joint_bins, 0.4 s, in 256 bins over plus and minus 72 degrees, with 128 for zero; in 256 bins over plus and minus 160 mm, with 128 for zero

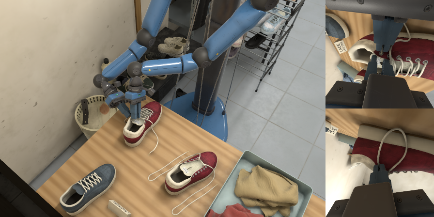R joints 16 22 54 73 -87 46, 580 -136 899, 23 93 -29, -88 7 -48, 2. L joints -44 31 63 -34 -86 -50, 576 -91 917, 49 31 -82, -87 15 -47, 16. Torso joints 739. Base. Camera 1162 424 2039, -50 -31 -81, -55 84 2

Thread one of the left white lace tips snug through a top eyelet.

128 128 128 128 128 128 0 128 128 128 128 128 128 7 128 128 128 128
